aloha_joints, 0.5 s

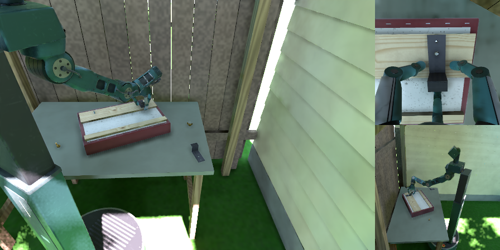R joints 2 47 49 44 -106 69, 610 75 105, 10 12 -99, 42 -91 -7, 59, tips 0 -37 153, 33 19 152, -33 19 152. Torso joints 691. Base. Camera -319 -678 819, 73 35 -59, 46 -89 5
[0.032, 0.814, 0.857, 0.773, -1.857, 1.213, 0.40, 0.000, -0.037, 0.153, 0.033, 0.019, 0.152, -0.033, 0.019, 0.152, 0.691, 0.000, 0.000, 0.000]

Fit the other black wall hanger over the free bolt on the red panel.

[0.062, 0.747, 1.128, 0.822, -1.942, 1.393, 0.40, 0.000, -0.038, 0.153, 0.033, 0.019, 0.153, -0.033, 0.019, 0.152, 0.690, 0.000, 0.000, 0.000]
